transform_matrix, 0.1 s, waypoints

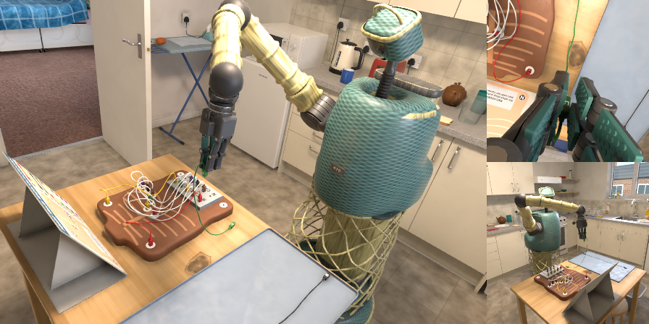R 731 -93 346, 12 1 -99, -11 99 0, 11. Base. Camera 1241 535 846, -61 -60 -51, -75 65 12
matrix: -0.987 -0.107 0.120 0.731 -0.106 0.994 0.012 -0.093 -0.121 -0.001 -0.993 0.346; gripper: 0.011
base: 0.000 0.000 0.000

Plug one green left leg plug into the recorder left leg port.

matrix: -0.989 -0.107 0.099 0.700 -0.106 0.994 0.015 -0.149 -0.100 0.004 -0.995 0.316; gripper: 0.007
